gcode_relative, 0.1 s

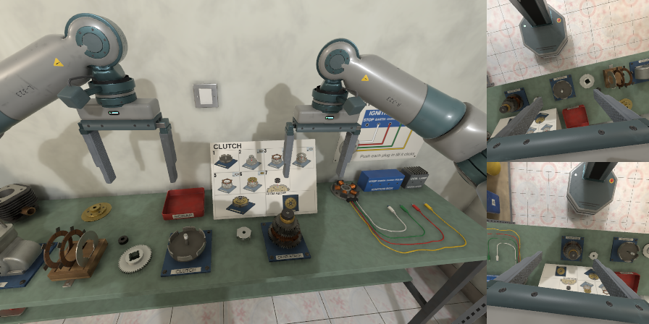R 585 -191 1088, 0 0 -100, 0 100 0, 128. L 529 215 1120, 0 0 -100, 0 100 0, 128. Base. Head -1 32. Camera 146 -3 1390, 85 -2 -53, -2 -100 0

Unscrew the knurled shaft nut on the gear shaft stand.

M100 (base) 10.8 -12.5 0.8
